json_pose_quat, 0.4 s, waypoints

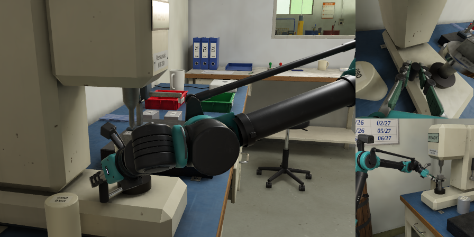R 51 729 1100, 55 64 -53, 76 -65 1, 21. Camera -657 412 1450, 95 18 -26, 19 -98 0
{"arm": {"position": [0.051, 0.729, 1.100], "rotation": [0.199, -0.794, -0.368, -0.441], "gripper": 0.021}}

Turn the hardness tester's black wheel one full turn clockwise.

{"arm": {"position": [0.099, 0.777, 1.100], "rotation": [0.164, -0.823, -0.296, -0.457], "gripper": 0.000}}
